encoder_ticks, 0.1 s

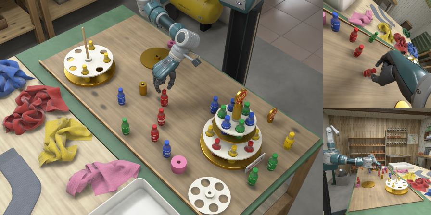R joints 79 14 -82 85 -138 96 -89, 621 39 102, 0 0 -100, 91 -41 0, 15, tips 15 26 124, 15 69 125, 7 43 74, -10 40 66, -22 39 59. Torso joints 618. Base. Camera 1490 715 1193, -53 -42 -74, -62 78 0
2951,2203,1110,3014,478,3138,1037,15,15,26,124,15,69,125,7,43,74,-10,40,66,-22,39,59,618,0,0,2048

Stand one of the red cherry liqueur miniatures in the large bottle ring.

2944,2202,1104,3011,472,3129,1042,11,15,29,124,15,65,125,6,44,74,-10,40,66,-21,39,59,618,0,0,2048
